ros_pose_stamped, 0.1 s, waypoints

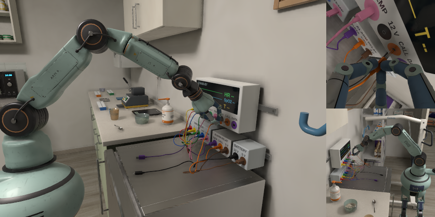R -157 -722 219, -3 -66 -75, -88 -35 33, 8, tips 0 -14 146, 7 5 144, -11 8 145. Base. Camera -850 -195 483, 90 -36 -24, -37 -93 0
pose: {position: {x: -0.1569, y: -0.7220, z: 0.2190}, orientation: {x: 0.802, y: -0.481, z: 0.170, w: 0.310}}
gripper: {position: 0.0077}
thumb: {thumb_x: 0.0000, thumb_y: -0.0136, thumb_z: 0.1457}
index: {index_x: 0.0070, index_y: 0.0045, index_z: 0.1435}
middle: {middle_x: -0.0113, middle_y: 0.0077, middle_z: 0.1455}
base: {forward: 0.0000, left: 0.0000, turn_left: 0.000}

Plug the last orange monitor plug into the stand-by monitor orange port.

pose: {position: {x: -0.1586, y: -0.7239, z: 0.2181}, orientation: {x: 0.803, y: -0.478, z: 0.171, w: 0.312}}
gripper: {position: 0.0000}
thumb: {thumb_x: 0.0000, thumb_y: -0.0095, thumb_z: 0.1437}
index: {index_x: 0.0071, index_y: 0.0047, index_z: 0.1435}
middle: {middle_x: -0.0076, middle_y: 0.0014, middle_z: 0.1431}
base: {forward: 0.0008, left: 0.0000, turn_left: 0.000}
